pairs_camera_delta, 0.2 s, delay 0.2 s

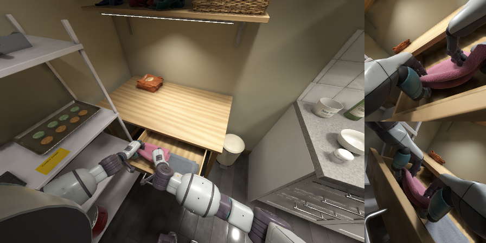R -153 251 798, -8 43 90, -23 -88 41, 34, tips 21 31 153, 30 85 155, 6 85 154. L -287 207 837, 6 42 90, -22 89 -40, 34, tips 21 -31 153, 30 -85 154, 6 -85 155. Base. Head 12 48. Camera 1506, 0 -67 -74

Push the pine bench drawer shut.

R: position x=+4 y=-4 z=-18 rotation rx=+0.0 ry=+0.1 rz=+0.0 grip=+4 thumb thumb_x=+0 thumb_y=-1 thumb_z=+0 index index_x=+0 index_y=+1 index_z=+0 middle middle_x=+0 middle_y=+1 middle_z=+0 | L: position x=-1 y=-5 z=-18 grip=+4 thumb thumb_x=+0 thumb_y=+2 thumb_z=+0 index index_x=+0 index_y=-2 index_z=+0 middle middle_x=+0 middle_y=-2 middle_z=+0 | base forward=+0 left=+0 turn_left=+0.0
